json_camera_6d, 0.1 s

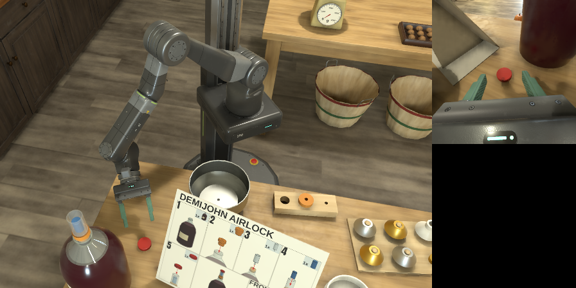R -240 238 1203, 24 96 -16, -95 20 -22, 69. Base. Camera 1118, 3 -68 -73
{"arm": {"position": [-0.240, 0.238, 1.203], "rotation": [0.181, -0.210, -0.961, -0.953, 0.204, -0.224], "gripper": 0.069}, "base": [0.000, 0.000, 0.000]}

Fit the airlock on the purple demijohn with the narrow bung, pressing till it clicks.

{"arm": {"position": [-0.237, 0.245, 1.207], "rotation": [0.186, -0.206, -0.961, -0.950, 0.210, -0.229], "gripper": 0.069}, "base": [0.000, 0.000, 0.000]}
